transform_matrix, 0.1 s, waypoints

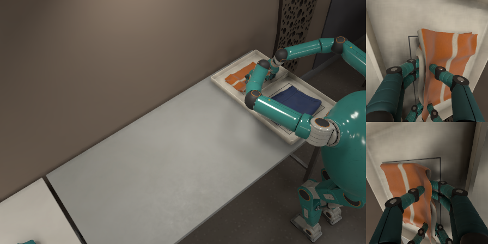R 674 -31 837, 40 1 -92, -92 -1 -40, 7, tips 0 -13 146, 12 11 147, -12 11 147. L 672 97 833, 39 -1 -92, 92 1 39, 6, tips 0 13 145, 12 -11 146, -12 -11 146. Base. Camera -423 1196 2367, 55 -31 -77, -56 -82 -7
right matrix: 0.020 -0.916 0.400 0.674 -1.000 -0.015 0.015 -0.031 -0.008 -0.400 -0.916 0.837; gripper: 0.007; thumb: 0.000 -0.013 0.146; index: 0.012 0.011 0.147; middle: -0.012 0.011 0.147
left matrix: -0.007 0.921 0.389 0.672 1.000 0.011 -0.008 0.097 -0.011 0.389 -0.921 0.833; gripper: 0.006; thumb: 0.000 0.013 0.145; index: 0.012 -0.011 0.146; middle: -0.012 -0.011 0.146
base: 0.000 0.000 0.000

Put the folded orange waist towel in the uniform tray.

right matrix: 0.020 -0.925 0.380 0.672 -1.000 -0.015 0.015 -0.031 -0.008 -0.380 -0.925 0.837; gripper: 0.013; thumb: 0.000 -0.018 0.145; index: 0.012 0.017 0.146; middle: -0.012 0.017 0.146
left matrix: -0.006 0.928 0.371 0.670 1.000 0.010 -0.006 0.097 -0.010 0.371 -0.928 0.833; gripper: 0.012; thumb: 0.000 0.018 0.145; index: 0.012 -0.016 0.147; middle: -0.012 -0.016 0.147
base: -0.001 0.001 0.000
